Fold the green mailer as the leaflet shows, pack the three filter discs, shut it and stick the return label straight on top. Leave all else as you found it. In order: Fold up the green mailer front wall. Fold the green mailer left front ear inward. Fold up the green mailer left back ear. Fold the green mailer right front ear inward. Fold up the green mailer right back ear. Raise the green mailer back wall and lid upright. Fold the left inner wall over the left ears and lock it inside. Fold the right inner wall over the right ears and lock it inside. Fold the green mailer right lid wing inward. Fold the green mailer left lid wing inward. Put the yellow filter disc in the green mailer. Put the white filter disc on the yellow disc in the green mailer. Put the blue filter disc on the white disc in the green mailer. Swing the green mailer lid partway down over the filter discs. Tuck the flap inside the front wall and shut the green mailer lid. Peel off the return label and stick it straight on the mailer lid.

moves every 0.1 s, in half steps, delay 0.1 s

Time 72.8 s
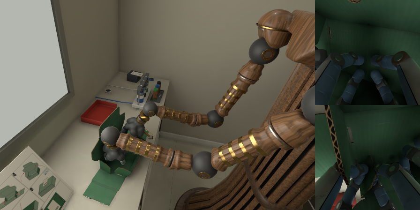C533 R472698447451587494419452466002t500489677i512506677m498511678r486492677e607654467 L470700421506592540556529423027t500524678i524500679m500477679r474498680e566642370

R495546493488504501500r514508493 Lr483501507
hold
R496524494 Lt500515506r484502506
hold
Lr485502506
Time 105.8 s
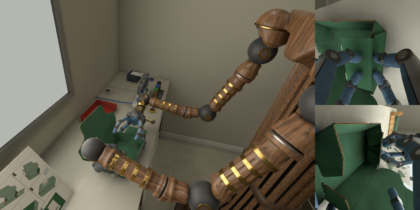C533 R478682439474541413426433490169t500382671i571500685m500571684r379504670e599651476 L467683395513587548551535422042t500531679i531500679m500469679r468502679e557638333

Rt500532511i468500492m500469492r549494512 Lm500499501r501497500
Rt500544510i476500487m500476487r557490511
Rt500541507i489500491m500489491r548489508 Lr503494500
Rt500531505i508500499m500507499r535484507 Lt500498500
Rt500522503i523500504m500522505r524478505 L506504510r505493499
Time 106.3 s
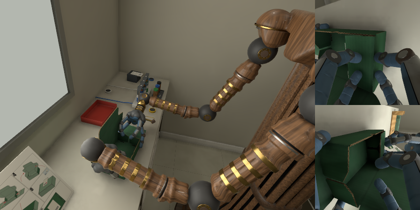C533 R479682440475543413425434489122t500394677i535500673m500535672r391515675e599651476 L467683394513587547551535421044t500533679i531500679m500469679r466504680e557638332

Rt500518503i525500505m500524505r520479505 Lt500497499r506492498
Rt500516504i519500503m500519503r518482505
Rt500515505i514500502m500514502r517486506 Lr507492497
R500500491495502502500t500515505i509500501m500509501r517488506 Lt500498500m499501499r508492497
R499508493494502499500t500515504i506500500m500506500r516489505
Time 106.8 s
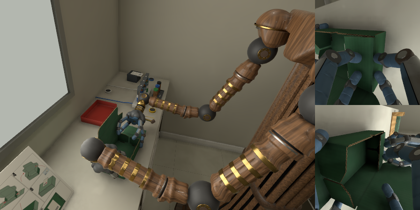C533 R478682439475543413426434489155t500390675i565500679m500565679r386509674e598651476 L467683394513587547551535421043t500531678i531500679m501468680r466502680e557638332

R500512496i504500500m500505500r516491505 Lr509492496
R500512496495500497500m500503500 Lm499501499
R500508496t500515504i502500500 Lr510493495
R500504496m500501500 Lt500501500r511494495
R501502494496502503500t500513504i502500500 Lt500502501
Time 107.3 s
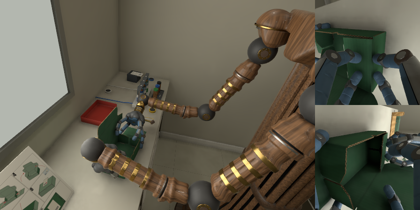C533 R478685439476542413424436490159t500391675i570500679m500570679r386510673e597651477 L467683394513587547551535422040t500529678i531500679m499469678r466499680e557638332

Rm500501500 Lm501500500r512495495
Rr515490506 Lt500502501
Rm500501500 L504510504r513495495
L501522503t500501500
L501530503503500499500r514495495
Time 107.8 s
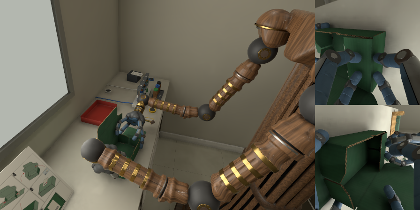C533 R478685439476542413424436490160t500391675i572500679m500570679r386510674e597651477 L467685394513587547552535422042t500531679i531500679m500469678r467499679e557638332

L501532503
L503536504i497500500r509496497
L504538506i497500499m498500501r506496498
L505530507t500499500i497501499r503496500
L507518508i497502499r501496501
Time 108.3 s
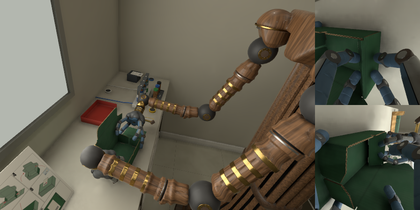C533 R478685439476542413424436490160t500391675i572500679m500571679r386510674e597651477 L466692393513587548552535422043t500531679i532498679m501468679r477500675e558638333

Lm497502500r499495502
L505508507r498495501
Li498503499r498495501
Li498503499m498502499r497494501
Lr496494502
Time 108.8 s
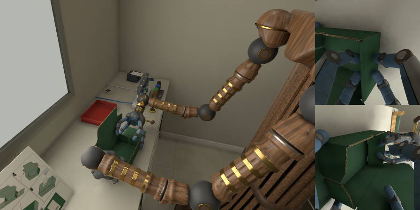C533 R478685440476542413424436490160t500391675i572500679m500571679r386510674e597651477 L466693393513587548552535422042t500530679i530499679m500469680r474501677e558639333

Lr496494502
Lr497494502
Lr498494501
R500502496t500506502r508496503 Li500502500r498494501
Rt500499500r500500501
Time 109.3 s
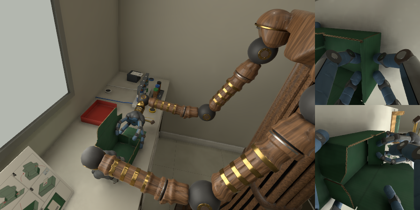C533 R478685440475542413424436490160t500391675i572500679m500571679r386510674e597651477 L466693394513587548552535422041t500530679i530500678m499469679r469500679e558639333

R502500496i501500500m500501500r499500499 Lm500501500r499494501
R501500498t500499500i502500500m500502500r498499499 Li500502501
R503500499t500499500i503500500m500503500r500498499
Rt500498500i504500500m500504500r499498499 Li500502501m500501499r501495500
Rt500499501i513500500m500513500r488495494 Li500502500
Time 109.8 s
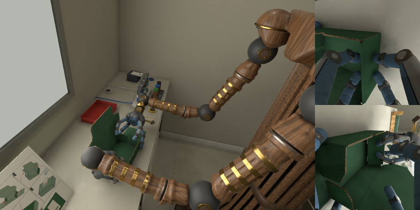C533 R478684439475541412424435491167t500386675i574500679m500573679r382511671e597651477 L466693394513587548552535422042t500530679i531500679m500469679r467499680e558639333

Rt500498502i523500500m500523500r479491489 Lr502496499
Rt500498501i531500500m500531500r478491488
Rt500493496i533500495m500534495r489494494
Rt500492493i528500491m500529491r493495496 Lm499502500r503497499
Rt500484487i522500488m500523488r494495496
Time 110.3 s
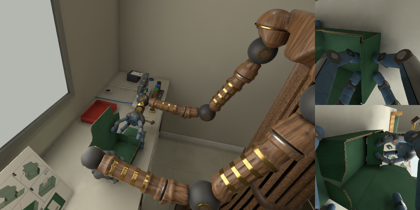C533 R478684439475541412425434491195t500380672i615500676m500615675r365503664e598651477 L466693394513587548552535422042t500530679i531500679m500468679r468498680e558639333

Rt500486489r493494496 Lm499503499
Rt500487490m500509494r493494495 Lr504499498
Rt500490492m500506495r493495494 Li499502499
Rt500493495i501500499r492495494
R505504509500500500500t500499501m500502498r500497499 Lm499503499r504500498
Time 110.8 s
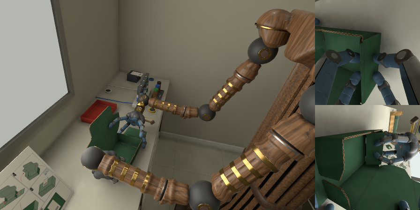C533 R478684439475541412425434491195t500370663i628500667m500629666r364501663e597651477 L466693394513587548552535422042t500530679i531500679m500469679r468498679e558639333

R510496529503500504500m500501500r504498501 Lr505500498
R515486547505502509500t500501503
R516478553505500512500m500500501r506501503
R515478546504500511500t500504502i491500504m499490505r507501504 Lr504500499
R509486527502500505500t500501500i501500499m500499500r502501501
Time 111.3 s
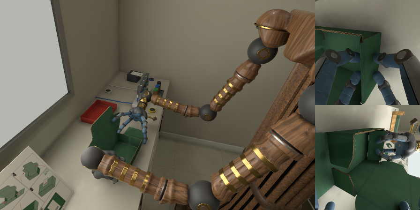C533 R481681449472542414430430489195t500371666i628500667m500629666r369500665e600652478 L466693394513587548552535422041t500530679i531501679m501469679r469499679e558639333

Ri502500499 Lr505500499
hold
Rt500499500m500502499 Lm498503500
Li498501500
Li497501499
R503496499 Lm497502499r503499498
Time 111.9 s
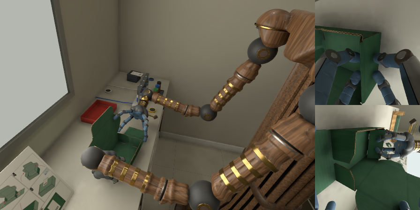C533 R481680450472542414430429488195t500371666i629500666m500629666r371500666e601652478 L466693394513587548552535422041t500530679i532501679m501470679r470500679e558639333

R504496500 Li497500499
hold
hold
Rt500501501i499500501 Lm497502499
R502496501502500501500t500506505i494500505m500494505r506500505 Lr502499499
R502496501503500499500t500512509i488500509m500488509r512500509
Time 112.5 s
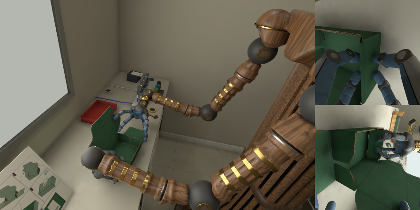C533 R481679451472542414430429488195t500372667i628500667m500628666r371500666e601652478 L466693394513587548552535422041t500530679i531500679m500469679r470500678e558639333

R502496501504500497500t500512509i486500509m500488509r512500509
R501494503t500511507i485500508m500487508r513500508 Lm497502499
R503494504503500499500t500509505i486500505m500486506r514500506
R504494502503500499500t500509503i488500503m500486504r514500504 Li497500499r502499500
R504494502504500497500t500507501i490500501m500489501r511500501
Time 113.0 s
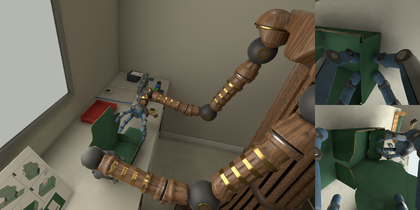C533 R482678451472545415429430486195t500389678i608500678m500610678r390500678e601652478 L466693394513587548552535422041t500530679i531500679m500469679r470500678e558639333

R502496501504500497500t500506500i489500500m500489500r511500500
R500494500504500497500t500504500i488500500m500489500r512500500 Lr501499500
R501494498504500497500t500506500i488500500m500488500r512500500
R502492496504500497500t500510500i488500500m500488500r512500500
R502492496504500497500t500510500i488500500m500488500r512500500
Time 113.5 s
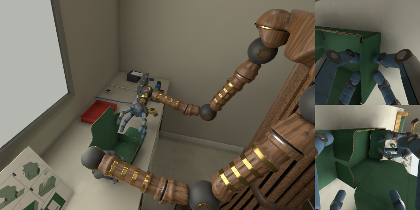C533 R481677451473549417427433484168t500402679i588500679m500589679r411500679e600651478 L466693394513587548552535422042t500530679i531500679m500469679r470500679e558639333

R502492496504500497500t500510500i488500500m500488500r512500500
R502494496504502497500t500509500i488500500m500488500r513500500
R500494496504502497500t500509500i488500500m500488500r512500500
R501492494504500496500t500510500i488500500m500488500r512500500
R498490486508500493500t500510500i488500500m500488500r512500500 Li497501499r500498499
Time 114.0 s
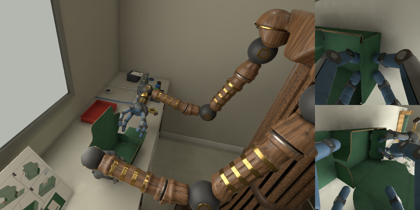C533 R481676451474552419425436483138t500416679i572500679m500573679r427500679e600651478 L466693394513587548552535422042t500530679i531500679m500469679r470500679e558639333

R495490475511500492500t500510500i488500500m500488500r512500500
R493490470512500490500t500510500i488500500m500488500r512500500 Lr500498500
R493492470512500490500t500510500i488500500m500488500r512500500
R491498460510500494500t500512500i488500500m500488500r512500500e481494502
R490508448510500498500t500512500i488500500m500488500r512500500
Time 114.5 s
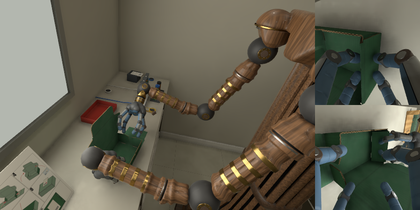C533 R479675442479562425420445476100t500434679i553500679m500553679r447500679e595650478 L466693394513587548552535422042t500530679i530500679m500469679r469500679e558639333

R487512445510500498500t500512500i488500500m500488500r512500500
R488514443508500497500t500513500i488500500m500488500r512500500
R488520447t500513500i488500500m500488500r512500500
R489528450502500501500t500513500i487500500m500487500r512500500
R488532452t500513500i487500500m500487500r512500500 Lt500501499
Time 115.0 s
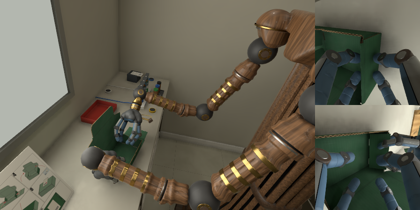C533 R475679429481567428419448473066t500452679i537500679m500538679r463500679e593649475 L466693394513587548552535422042t500530679i530500679m500469679r469500679e558639333

R488532452t500513500i487500500m500487500r512500500
R490536457497500501500t500513500i487500500m500487500r513500500
R493540461496500503500t500513499i493500499m500493499r508500499
R494542463496502503500t500513499i494500499m500493499r506500499 Li498501500
R494540463495502502500t500505500i497500499m500497499 Lt500499501
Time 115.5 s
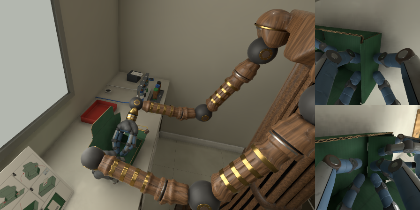C533 R472691416480565427420447474026t500475679i520500679m500521679r479500679e590649472 L466693394513587548552535422043t500531678i530500679m500469679r469500679e558639333

R495532469495500502500t500506497i486500494m500486494r513500494
R496526476496500503500t500502500i499500500m500499500r502500500 Lm498503499
R495522478496500503500t500504500 Li499501499
R495520479496502500500t500502502
R499512488497502501500t500503498i496500498m500496498r504500498 Lt500500499
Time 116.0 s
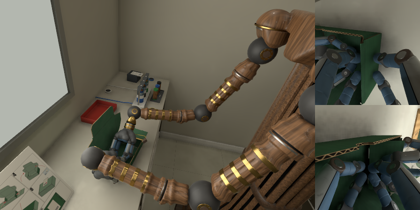C533 R469699408479562424420445476017t500481679i517500678m500517678r483500678e588648470 L466693394513587548552535422042t500531679i530500679m500469679r469500679e558639333

R502502496t500512493i481500489m500481489r519500489
Rt500501501i501500501m500501501r499500501
Rt500498503m500506503
Rt500494503i510501503m500509503r490501504 Lm498503500
hold
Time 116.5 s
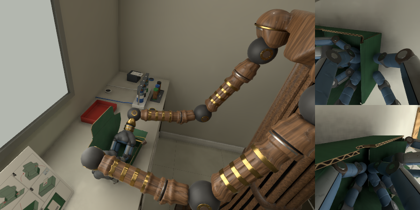C533 R469699407479562424420444477013t500483679i515500678m500516678r484500678e589648470 L466693394513587548552535422042t500531678i531500679m500469679r469500679e558639333

hold
Rr499500500 Lm498503499r500499500
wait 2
R499498493503502499500 L500496496513502497500
R499498484503504499500 L499490493526504493500
R497500479 L497486492534504490500r502498500
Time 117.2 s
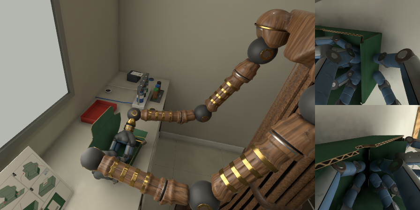C533 R469699406478563425420445477020t500480679i520500678m500519678r480500679e589648469 L466693394515583553552539424042t500531678i530500679m500469679r468501679e557638332

R497502479 L499482493536502491500t500500501i499500500
R496502480 L502484496536500491500t500499500i501499500
R498502481i502502502m502504502 L504486500537500489500t500497500m500501499
R499502479i504503503m503505503 L504488502537500489500t500496499m500500499r506495498
R499502479i506504504m503507504 L503492504533500492500m500500499
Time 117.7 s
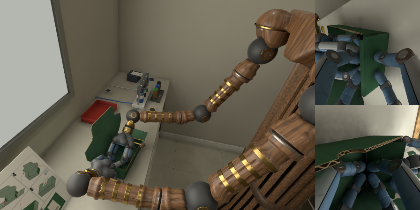C533 R468699402478563425420445478015t500481678i516497676m498516676r481501679e587647468 L465689391523560576556556439043t500533680i531500678m499470679r465503681e553635330

R500502482t500498501m504508505r499499501 L505496509526500493500t500496498m500501499r508493497
R502500483500500500500i509505505m504510505r498499501 L505500512521502495500t500496498r508493497
R502500483t500497501i511505506m505512506 L507502512518502495500r508492497
R500502482i513506506m505513506 L508502515516502495500t500497499r508491497
R502502483i514507507m506514507r497498501 L510500516513502497500r509491497
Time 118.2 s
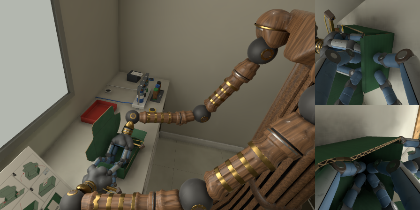C533 R467699401477563426419445478013t500481678i514497676m497514676r481501678e586647468 L465689391525543587559564451042t500531679i531499679m500469679r467503679e548631331

Rt500496502i516507507m507516507 L511498519507502499500i499501500
Ri517508507m507517507 Lr510491497
Ri518508508m508518508r496498502 L511498519r510491497
R502502483t500495503i520509508m508519508 Lr511490497
R501502480i521509508m509520508r495497502 L511500523
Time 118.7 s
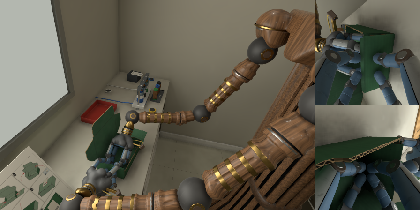C533 R467699401477563426419445478013t500482678i514498676m498515676r481501678e586647468 L465688390526541588560565452041t500530678i531499679m500469679r467502679e548631331

R500502478t500494503i521509508m509521508 L512500526t500499500i499502500r510490497
Ri521509508m509521508r495498502 L514498527
Ri522510508r495498502 Li498501500
Rt500494503i523510508m510522508 L514500525t500501501r505491499
Rt500493503i524510508m510523508r494498503 Lm498501500
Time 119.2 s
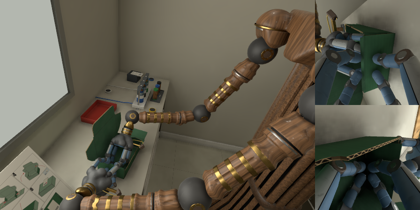C533 R467699400477563426419445478016t500481678i516499677m498517677r481500678e586647468 L465688391525541588560565452040t500529678i531500679m500469678r472501677e548631331

Rm510524509 L513502524r504490499
R503504481i525511509m511525509 L511508519505502498500t500502501
R503504484t500492503i526511509r493497503 L510514512508502497500t500502502r503490500
Rt500493503i526511509m511525508 L510516512t500503502i498501499r502490500
R504500487m511523507 L509514513r501491501
Lt500504502r499494502
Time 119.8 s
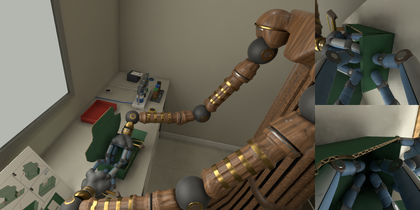C533 R467699401477563426419445478024t500479679i522501680m500522680r479500679e587647468 L464690389526538589560565454041t500529678i532498680m501468679r474497677e545628331

Ri520509506 Li496504498r497495502
R501504485i519508505m509518505 Lm496504499r496496503
Rt500496502i518508505m509517505r496498501 Lt500503501i496505498m496505499r494497503
Ri517507505m508516505r497498502 L512510517i495505498r493498503
Rt500496502i516507505m508515505 L510512512497502501500t500502501i495506498r492499504
Ri515507505r497498502 L508514506493502501500m495506498r491499504
Rt500497502i514506505m508514505r497498501 L509516504491502500500i494507498r490500504
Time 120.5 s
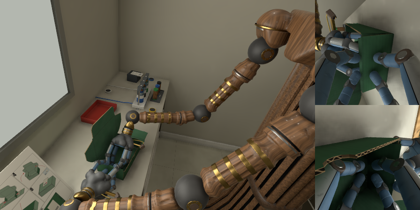C533 R467699401477563426419445478026t500479679i525502680m501524680r479500680e586647468 L464690389525539589560566454045t500532680i533498679m502467680r474495677e545628330

R501502489i512506505m506512505 L509520504490502502500t500501500m494507497r492501503
R502502492t500497501i510505504m505511504 L510524507490502502500i493508498r495502502
Ri507505503m503509503 L511524510491502500500t500500499i492509498m492508497r498503501
R501504494i505504502m502508503r498498501 L511524510491502500500m492509497r500503500
Ri503504501m501507502 L509526509491500500500t500499499i491511497m491510497r501503499
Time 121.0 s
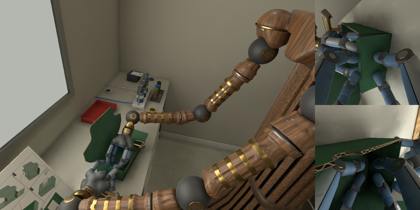C533 R467699400477563426420445478028t500479679i528502682m504526681r479500679e586647467 L464691388525544586558564450047t500532679i534496679m503466679r465498681e545629330

Rt500498501i502503501m501505502 Lt500499500i490512497m490511497r502502499
Ri500502500m500504501 Lt500499500i488512496r503501498
Ri499502500m500503501r498499501 Li487513496m488512497r503500499
R500502496i498501499m499502501 Lt500499500m487513496
Ri497501499m499501501 Li486514495m486513496
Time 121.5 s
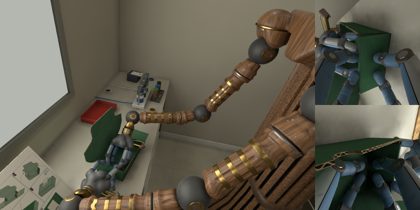C533 R467699400477563426420445478027t500479679i526503682m503526681r479499679e586647467 L464692388525545586558564450046t500531679i535497680m504466679r468500679e546629330

Rt500499501i497500498m499500500 Li485515495m486514496
Ri497499499m499499500 Lt500499500i485515494m485514495
Ri497498498r499500500 Li484515494m485515495r501500500
Rt500499500i497498499m499499499 Lt500498500i485514494m486513495
R500504500500502500500t500496500i501498499m499502499r495500500 L507508504488504501500t500493500i493506498m494505499r507500500
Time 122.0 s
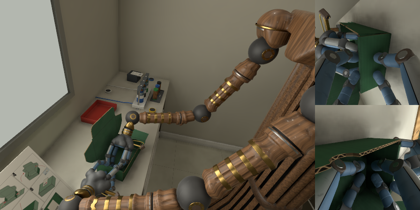C533 R467699399477563426420445478025t500479679i522502680m501524681r479499679e586647467 L464691388525545586558564450045t500532679i534497680m503467680r469500679e546629330

R499504502500506500500t500495500 L502484496480508504500t500488500i495504498m496503499r512500500
R503500513501506498500t500494501m500501499r494500501 L496466489475506505500t500492499i495503498m498503499r507500499e505500485
R510492529503504499500m500499499r494500501 L495452482474502507500t500491494i479501490m499520491r515500491
R521472548504502500500r494499502 L500452491476502508500t500489493i475499490m500524490r518500489
R528448565504500500500t500497501r497499501 L508462511479502507500t500490494i479500491m500521491r516500491
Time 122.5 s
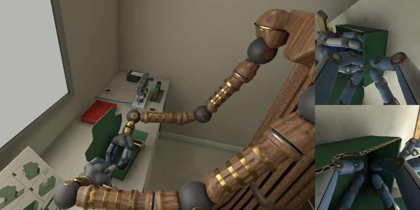C533 R468697405475565428418446480031t500474679i523500679m500524679r474500679e590649468 L462684385525562574553555436014t500516674i516500673m500483673r487500673e550632327

R526432573504500497500t500501500r502500500 L510470525479500507500t500504505i508500506m500493506r494500506
R524428574506500496500t500503499 L511476528479500507500t500505506i509500508m500492508r491499508
R525432575506498496500 L508478529479500507500t500503504i507500506m500494506r493499506
R528440579505498498500r502500500 L509478531479500507500t500501500m500500501r498500501
R531456587505496503500 L513480538479502505500t500487493i483500490m500517490r517500490
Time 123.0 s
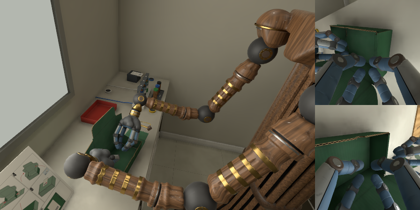C533 R475681423476568431418448477029t500476679i523500679m500524679r475500679e595650472 L464678391520576561550546426019t500518679i519500679m500480679r482500679e552634329

R534474595506494505500 L518484545479502505500t500499500i499500500m500502500r500500501
R534494597506492510500 L518488554481500506500r497500502
R534510597509490513500 L521496562483500507500t500505503i506500504r493500504
R534520597512488517500 L523506562486500506500
R534526595513486520500 L524518561489500504500
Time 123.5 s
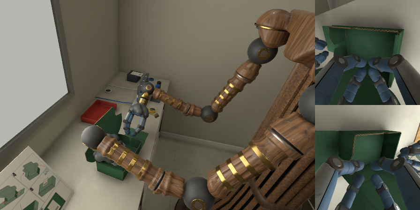C533 R484679451473571435426442467028t500476679i523500679m500524679r476500679e603653476 L469676406515588545547534418015t500517679i517500678m500482679r483500679e553636335

R533530587514484522500 L519530552493500501500
R531532582514484525500 L517542542495500502500
R530534575516484526500 L514550531
R527532571516484526500 L511556523
R525540566514484525500 L506560514
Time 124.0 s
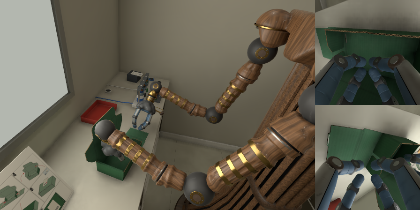C533 R492688473466572440447432449028t500476679i523500679m500524679r476500679e612655477 L473688417514590541546531417016t500518679i518500679m500482679r482500679e555638341

R524552559514486522500 L505562507
R518542540510490516500 L503546499
R507518517505496507500 L502520496
hold
R502498496
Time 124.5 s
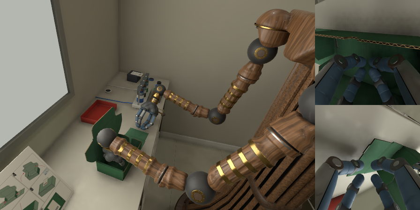C533 R495696483461572442460430440028t500476679i523500679m500524679r476500679e615655477 L473698418514590541546531417016t500518679i518500679m500482679r482500679e557639342

hold
hold
L503498499
L503496499
hold
hold
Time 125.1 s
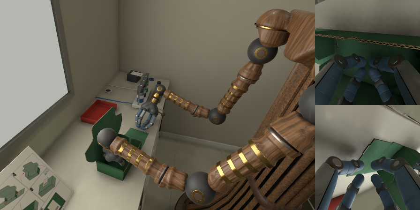C533 R495696482461572442460431440028t500476679i523500679m500524679r476500679e616656476 L473698417514590541546531417016t500518679i518500679m500482679r482500679e557639342

L503500499
R502502501 L504508500
R502508501 L504518502
R501510503 L504524502
R501510503 L502522501
R504508502 L503526504
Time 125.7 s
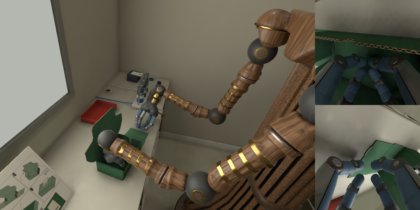C533 R495698483461572442460431440028t500476679i523500679m500524679r476500679e615655477 L473701418514590541546531417014t500516678i518500679m500482679r483500678e557639342

R502510501 L504532504t500504502
R498506495 L505530507t500507504r495502503
R495502488 L505526509t500511506r493504504
R494502486 L505526512t500513508r491505505
R493502488499500502500 L507526512t500515508r490505506e496500500
